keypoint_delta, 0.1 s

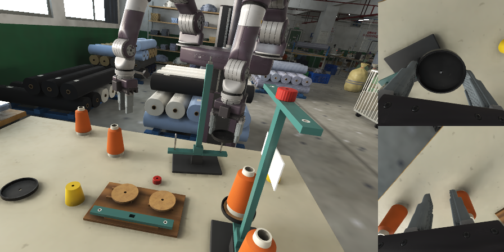R -220 309 781, 0 100 -1, 76 -1 -65, 34. L 159 323 660, 0 100 0, 84 0 -54, 85. Base. Camera 460, 4 42 91, 99 -10 0

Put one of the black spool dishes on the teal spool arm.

L501504500491500505507500494 B500500500
